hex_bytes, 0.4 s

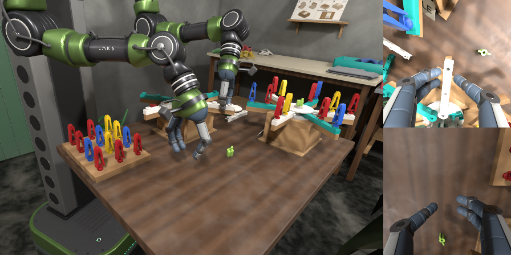R 5 296 506, 0 100 0, -78 0 63, 36, tips 0 -27 145, 12 26 147, -12 26 147. L 117 247 725, 1 100 7, -26 7 -96, 23, tips 0 21 145, 12 -20 147, -12 -20 147. Base. Camera 354, 2 42 91, 100 -5 0

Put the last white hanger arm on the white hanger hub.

800800800800800800B7C80080080080080080080080080082A70D676804822A0DC74800800800800800800800800800800800800
